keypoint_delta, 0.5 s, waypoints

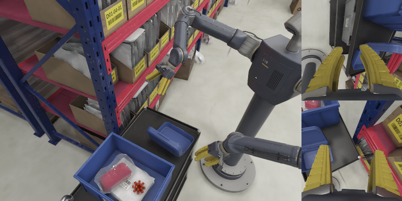R 11 810 892, -60 75 -27, -49 -7 87, 110. L 265 989 515, -51 85 10, -84 -52 17, 46. Camera 1959, 0 72 69, 100 1 0

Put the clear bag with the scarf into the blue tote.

done
